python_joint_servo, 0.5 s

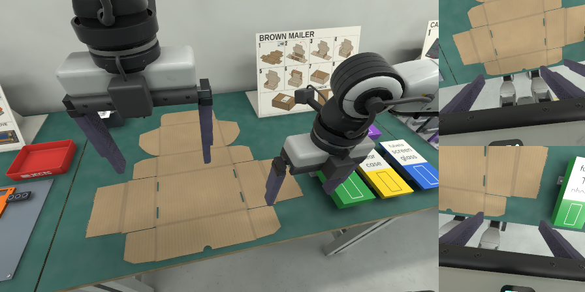R joints 105 57 -103 131 -84 85 -111, 335 -212 127, -1 0 -100, 6 -100 0, 128. L joints 114 24 -88 108 -65 94 -94, 359 53 262, 0 0 -100, 1 -100 0, 128. Torso joints 346. Base. Camera 148 -10 513, 67 -9 -74, -13 -99 0
right.servo_j([1.834, 0.996, -1.803, 2.290, -1.465, 1.475, -1.932])
right.gripper.move(0.128)
left.servo_j([1.994, 0.420, -1.537, 1.887, -1.143, 1.639, -1.642])
left.gripper.move(0.128)
torso.move(0.346)
base.move(0.000, 0.000, 0.000)

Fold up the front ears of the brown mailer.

right.servo_j([1.758, 0.982, -1.889, 2.294, -1.604, 1.387, -1.904])
right.gripper.move(0.038)
left.servo_j([1.866, 0.836, -1.621, 2.272, -1.313, 1.571, -1.660])
left.gripper.move(0.081)
